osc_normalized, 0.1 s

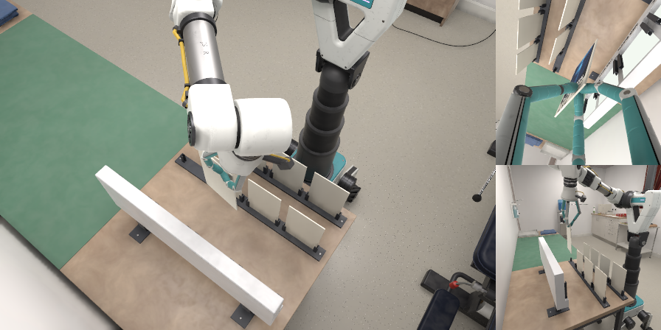R 573 22 409, -7 -37 -93, 100 -7 -5, 0, tips 0 -6 199, 2 4 199, -5 4 198. Base. Camera 852 312 1103, -40 -32 -86, -62 78 0

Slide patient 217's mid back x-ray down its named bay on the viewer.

[0.000, 0.000, 0.000, 0.000, 0.000, 0.000, 0.68, 0.000, 0.000, 0.000, 0.000, 0.000, 0.000, 0.000, 0.000, 0.000, 0.061, -0.006, 0.050]
